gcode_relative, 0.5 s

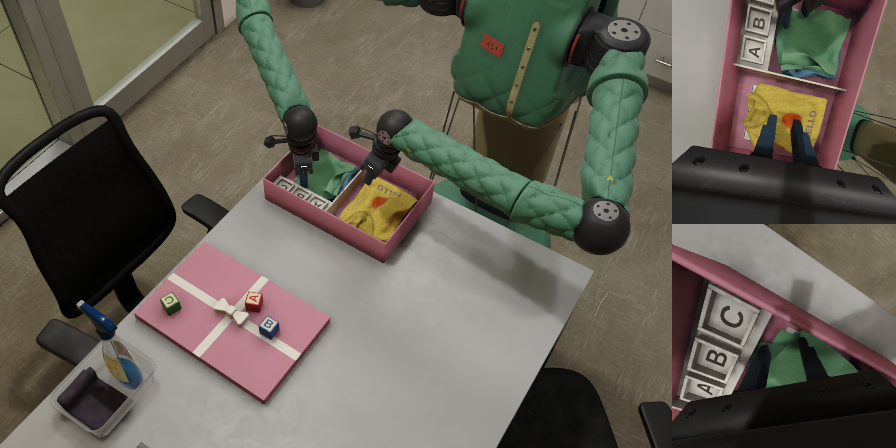R 589 -354 786, -1 0 -100, -74 -67 0, 39. L 576 -144 912, 0 -26 -97, -100 1 0, 21. Base. Camera 1670 474 2324, -51 -34 -79, -56 83 1

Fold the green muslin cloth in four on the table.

T1 G91 G1 X-0.5 Y0.6 Z-1.9 A-0.2 B-0.1 C-0.1 S38.9
